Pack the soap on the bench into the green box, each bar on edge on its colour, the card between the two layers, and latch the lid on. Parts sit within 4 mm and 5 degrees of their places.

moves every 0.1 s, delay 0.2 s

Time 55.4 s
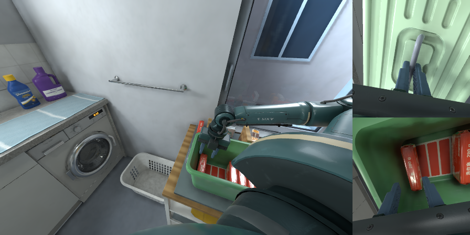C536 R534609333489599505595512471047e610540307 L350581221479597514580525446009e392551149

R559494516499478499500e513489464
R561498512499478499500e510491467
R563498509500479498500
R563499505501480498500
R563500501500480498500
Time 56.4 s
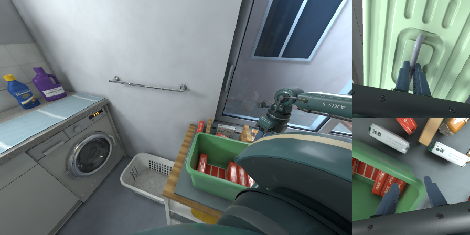C536 R596602342494600496591507541049e621530273 L350581221479597514580525446009e392551149

R559508481501483498500
R557510478501483499500
R556511476500483499500
R555512474501483498500e501509488
R554512471501483499500e501512488
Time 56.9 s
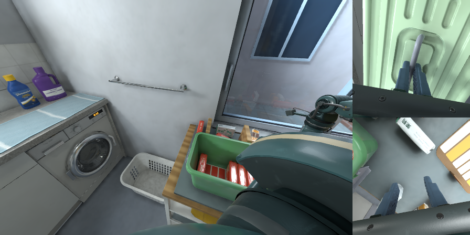C536 R630606333497600496572505569049e621530263 L350581221479597514580525446009e392551149

R551511468501484499500e501513489
R549511466501484499500
R548511464501484499500
R542510466500485499500
R532508473500488499500
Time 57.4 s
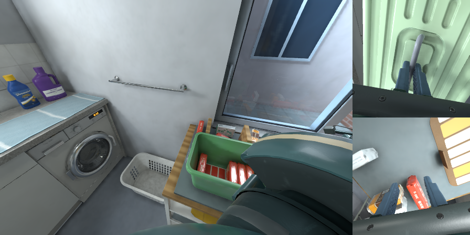C536 R659613317499600497547503588049e622537257 L350581221479597514580525446009e392551149

R520505483500492499500
R509502492
hold
hold
R500500501
